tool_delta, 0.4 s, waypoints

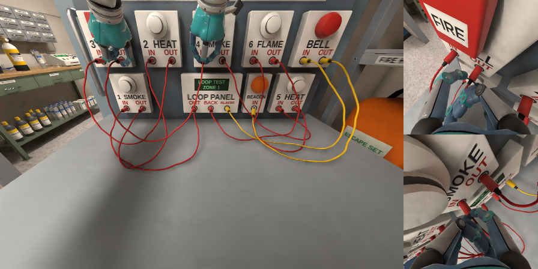R 5 20 454, -12 79 60, -12 59 -80, 0, tips 0 23 79, 8 0 124, 0 -6 96, -8 0 124. L -251 21 454, -40 70 60, 30 -52 80, 0, tips 0 -23 79, 17 0 124, 0 5 96, -17 0 124. Base. Head 0 32. Camera 247, 0 53 85, 100 0 0

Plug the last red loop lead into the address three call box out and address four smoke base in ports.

R502498501500500500500t500500506i510500500m500495491r491500499 L500500500500500500500t500500506i500500500m500507489r500500500 B500500500
